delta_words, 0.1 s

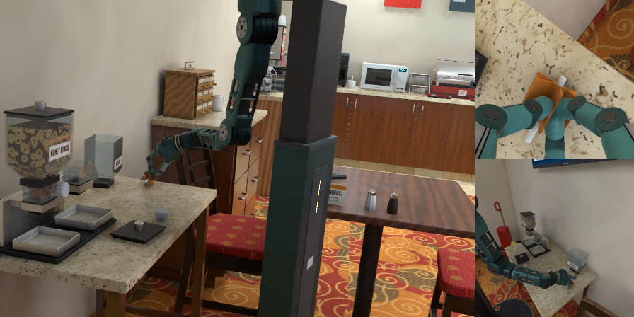R -282 534 1971, -48 86 18, 86 50 -7, 0, tips 0 -11 152, 6 3 152, -6 4 151. Base. Camera 585, 2 22 97, 100 -8 0

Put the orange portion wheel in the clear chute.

R left 1 up 4 near 1 tipaway 0 open 1t500515491i484490488m515491489
